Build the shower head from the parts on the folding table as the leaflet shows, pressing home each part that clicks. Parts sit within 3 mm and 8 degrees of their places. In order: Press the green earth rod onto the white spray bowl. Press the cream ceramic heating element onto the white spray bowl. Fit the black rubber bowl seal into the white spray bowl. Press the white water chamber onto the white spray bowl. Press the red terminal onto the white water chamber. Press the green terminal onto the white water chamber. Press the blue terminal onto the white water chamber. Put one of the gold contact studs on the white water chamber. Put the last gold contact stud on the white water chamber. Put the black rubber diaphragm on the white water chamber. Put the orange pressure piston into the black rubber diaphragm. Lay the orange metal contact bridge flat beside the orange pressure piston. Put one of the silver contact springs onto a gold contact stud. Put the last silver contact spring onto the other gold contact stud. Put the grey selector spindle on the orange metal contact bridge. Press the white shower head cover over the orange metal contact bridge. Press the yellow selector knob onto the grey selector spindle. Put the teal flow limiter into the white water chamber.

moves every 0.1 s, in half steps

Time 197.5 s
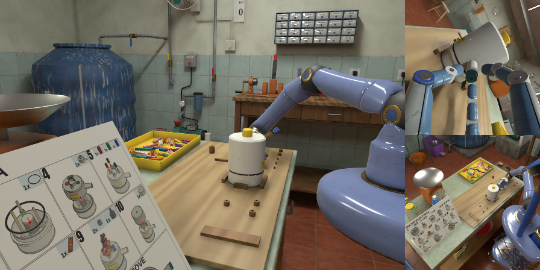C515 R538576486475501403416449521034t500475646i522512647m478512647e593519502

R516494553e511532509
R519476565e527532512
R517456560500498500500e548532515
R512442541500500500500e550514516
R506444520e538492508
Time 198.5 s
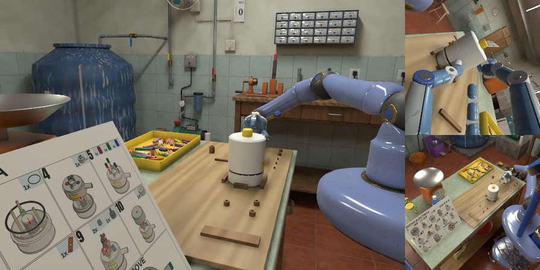C515 R542564500475501403416449521034t500475646i522512647m478512647e603524505

hold
hold
hold
hold
hold
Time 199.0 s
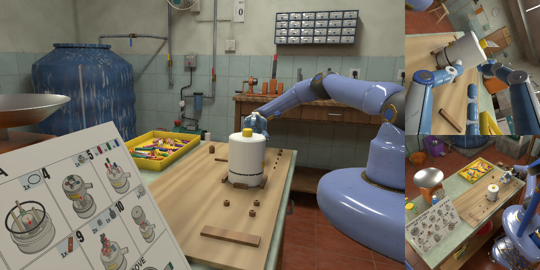C515 R542564500475501403416449521034t500475646i522512647m478512647e603524505

done
